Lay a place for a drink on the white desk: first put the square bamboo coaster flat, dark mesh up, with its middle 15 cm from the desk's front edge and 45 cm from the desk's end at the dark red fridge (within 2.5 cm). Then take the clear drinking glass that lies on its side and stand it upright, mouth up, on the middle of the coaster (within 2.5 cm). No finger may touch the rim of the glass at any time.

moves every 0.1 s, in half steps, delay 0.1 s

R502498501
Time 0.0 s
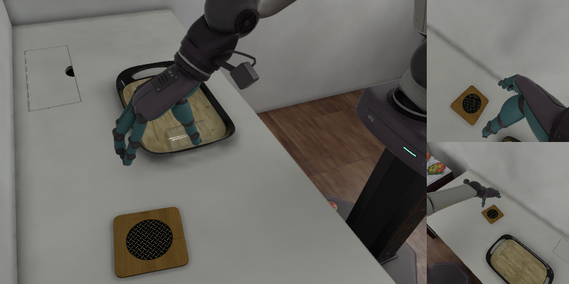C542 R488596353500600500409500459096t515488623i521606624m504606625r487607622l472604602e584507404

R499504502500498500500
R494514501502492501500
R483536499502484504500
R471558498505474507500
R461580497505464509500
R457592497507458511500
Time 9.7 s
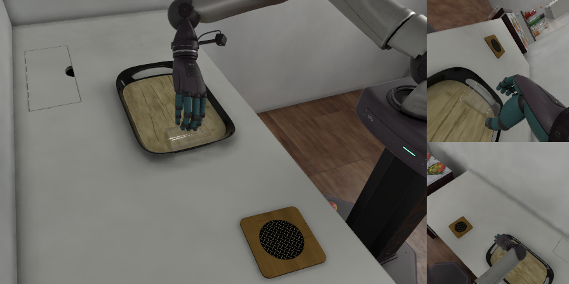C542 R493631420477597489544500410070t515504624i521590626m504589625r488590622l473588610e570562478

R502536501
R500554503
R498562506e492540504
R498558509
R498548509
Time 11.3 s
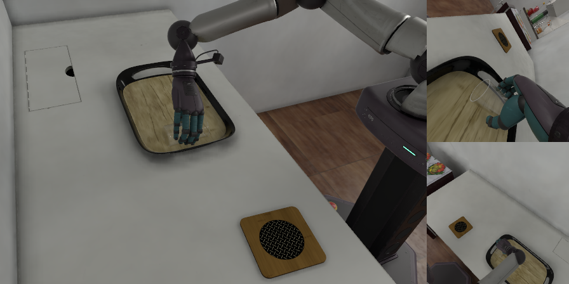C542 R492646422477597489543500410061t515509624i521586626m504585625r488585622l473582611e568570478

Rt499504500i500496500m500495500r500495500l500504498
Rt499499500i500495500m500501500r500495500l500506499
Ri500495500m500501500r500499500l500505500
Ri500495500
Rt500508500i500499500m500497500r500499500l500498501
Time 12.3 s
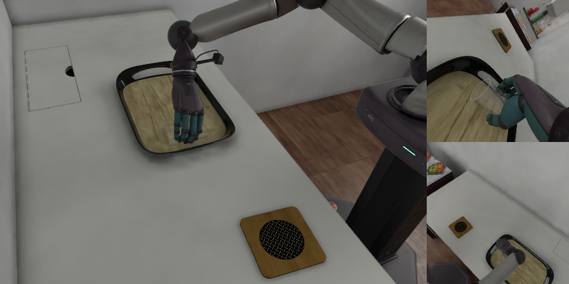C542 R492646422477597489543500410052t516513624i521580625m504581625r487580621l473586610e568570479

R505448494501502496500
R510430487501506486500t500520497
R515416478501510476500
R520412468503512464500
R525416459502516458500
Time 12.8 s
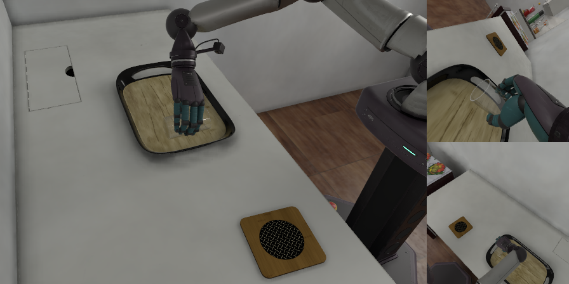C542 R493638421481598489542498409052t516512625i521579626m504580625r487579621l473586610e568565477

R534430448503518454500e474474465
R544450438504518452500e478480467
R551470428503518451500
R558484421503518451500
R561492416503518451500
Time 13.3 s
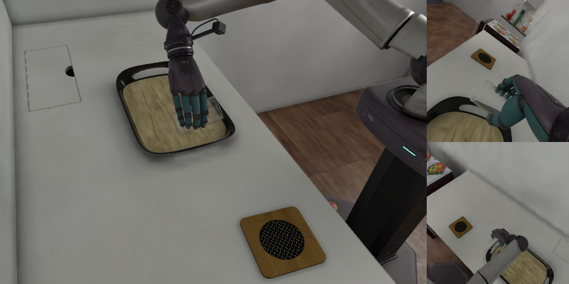C542 R500624411511599492528489405052t516512625i521579626m504580625r487579621l473586610e564559470

R561496416503520451500t499520497
R563498414504520450500
R561500416504520450500
R563500414503518451500
R564504416503518451500e481518482
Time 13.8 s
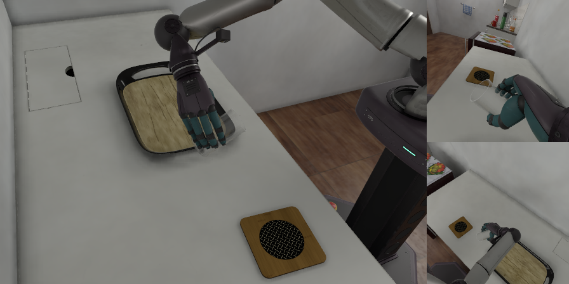C542 R513623394542590490511484402052t515512624i521579626m504580625r487579621l473586610e560558465

R564506416503518451500e481526485
R564512416503520451500e481528485
R564518416503520451500
R565522414503520451500
R567524415503518451500
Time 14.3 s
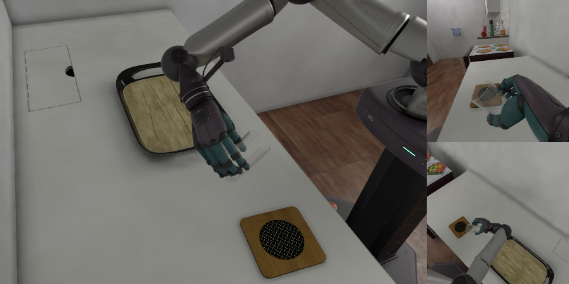C542 R524624379566574485495485401052t515512624i521579626m504580625r487579621l473587610e556562462

R567524415503518451500
R567524415503518451500
R566528420503520451500
R561534426503518454500
R551544438504518460500
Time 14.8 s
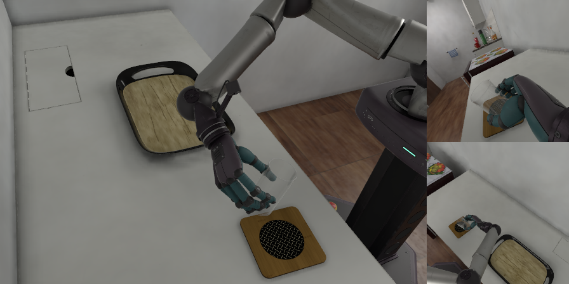C542 R537628362584549477479491403052t515512624i521579626m504580625r487579621l473587610e552569458

R540546453503514467500
R528542468501510476500
R518530481500506484500
hold
R505508497500502497500
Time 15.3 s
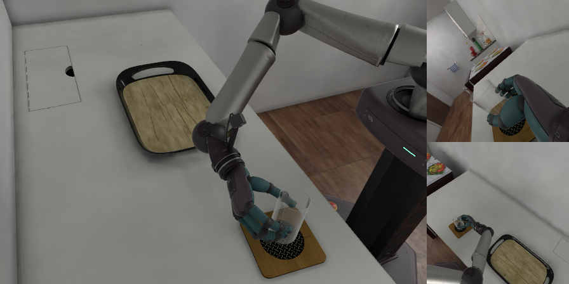C542 R546636351591527469468499405052t515512624i521579626m504580625r487579621l473587610e549579456

R503502500
hold
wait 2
R499502502
R496506502
R493510502
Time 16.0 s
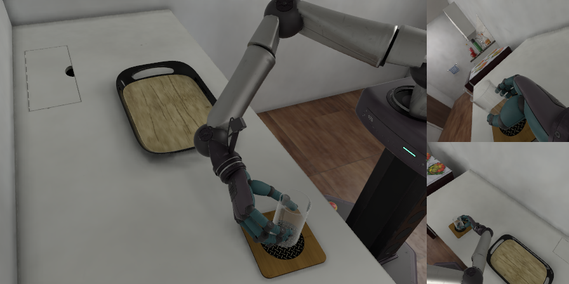C542 R547637350591526468467500406052t515512624i521579626m504580625r487579621l473587610e549580456

R496512502
R497514500
R500514500
R503514500
R503514500
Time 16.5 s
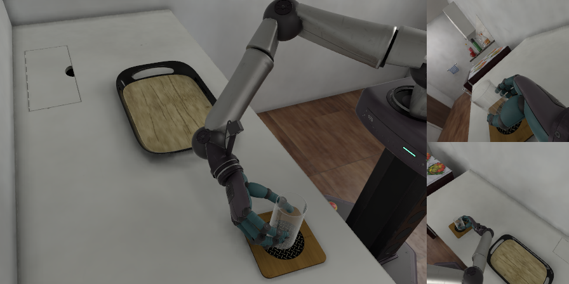C542 R546639350591526468467500406052t515512624i521579626m504580625r487579621l473588610e549582455

R502498501
hold
hold
hold
hold
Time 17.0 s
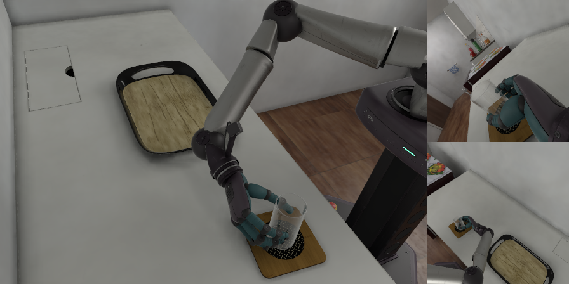C542 R546640350591526468467500406052t516512624i521579626m504580625r487579621l472588610e549582455

hold
Rt500518498i499490499m501494499r501498500
Rt500508499i499496499m500497499r500499500l500501500
R503500500t500499500i500501500m500501500r500501500
Rt500497500i501503500m500503500r500503500l500502499
Rt500496500i501504500m500505500r500505500l500504499
Rt500488500i500513500m500512500r500513500l500511496
Rt500488500i500513500m500512500r500513500
Rt500492500l500505498
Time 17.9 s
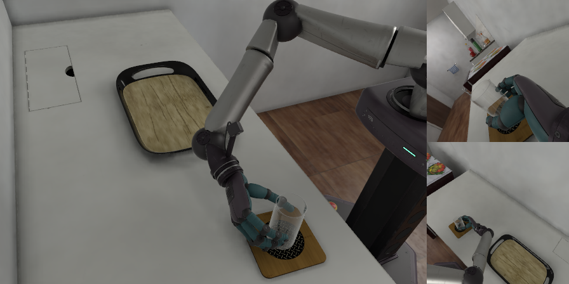C542 R546640350591526468467500406060t516508624i522583626m504584625r487584621l472592608e549582455

Rl500498501
Rl500497501
Rl500498501
R495496503
R485494506
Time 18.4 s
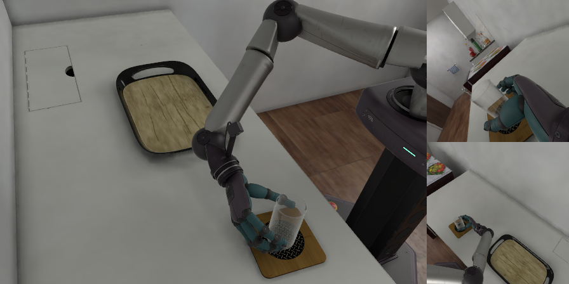C542 R546640350591526468467500406082t516498625i522595626m504595625r487595621l472597606e549582455

R464490513
R444484519
R423472526
R410456531
R403440533
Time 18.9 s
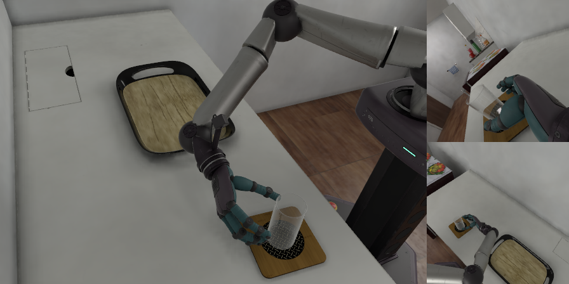C542 R538638353591526468467500406082t516498625i522595626m504595625r487595621l472596606e548581453

R402428534
R412430530
R433442524
R458462515
hold
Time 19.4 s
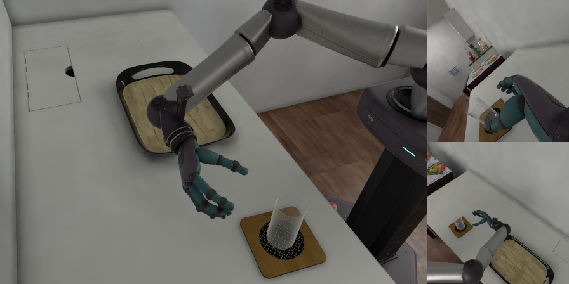C542 R519625359591526468467500406082t516498625i522595626m504595625r487595621l472596606e546577449

hold
hold
hold
hold
hold
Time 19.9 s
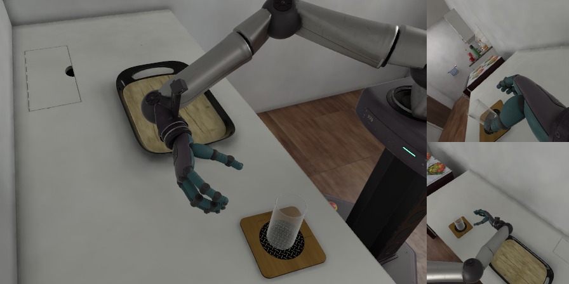C542 R517623360591526468467500406082t516498625i522595626m504595625r487595621l472596606e546577448

hold
hold
hold
hold
hold
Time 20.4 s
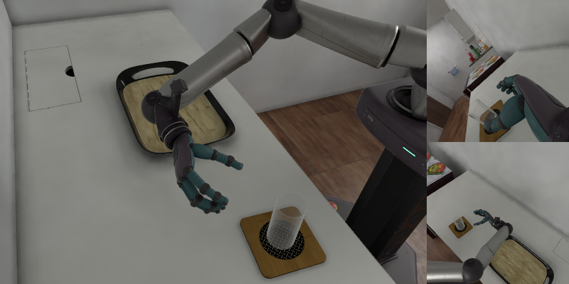C542 R517623360591526468467500406082t516498625i522595626m504595625r487595621l472596606e546577448

done
